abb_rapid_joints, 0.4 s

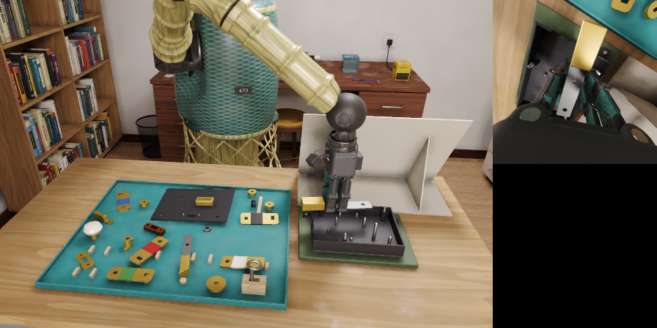R joints 124 3 42 91 134 53 158, 752 99 98, 0 -1 -100, -98 18 0, 30. Torso joints 623. Base. Camera 1492 -305 641, -85 21 -48, 24 97 0
MoveAbsJ [123.9,2.6,42.3,90.8,133.5,53.2,158.2], vmax, fine, tool0;
g_MoveTo 29.8;
Set_torso [623.4];
Set_base [0.0,0.0,0.0];

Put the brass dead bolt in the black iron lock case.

MoveAbsJ [124.7,0.6,41.1,90.1,136.1,52.4,166.7], vmax, fine, tool0;
g_MoveTo 0.7;
Set_base [0.3,0.0,0.0];
